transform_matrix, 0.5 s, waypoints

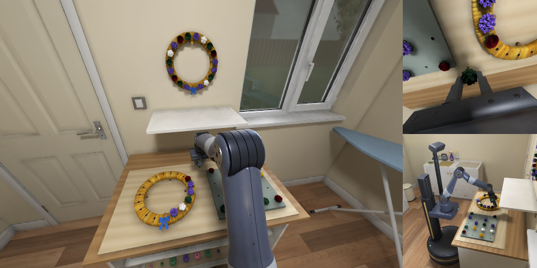R 634 43 141, 34 3 -94, -7 100 0, 35. Base. Head -10 30. Camera 30 138 691, 85 -15 -50, -17 -98 0
matrix: -0.939 -0.071 0.335 0.634 -0.066 0.997 0.027 0.043 -0.337 0.003 -0.942 0.141; gripper: 0.035
base: 0.000 0.000 0.000
head: -0.175 0.524

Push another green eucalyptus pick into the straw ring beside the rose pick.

matrix: -0.939 -0.073 0.335 0.631 -0.066 0.997 0.031 0.141 -0.336 0.007 -0.942 0.123; gripper: 0.026
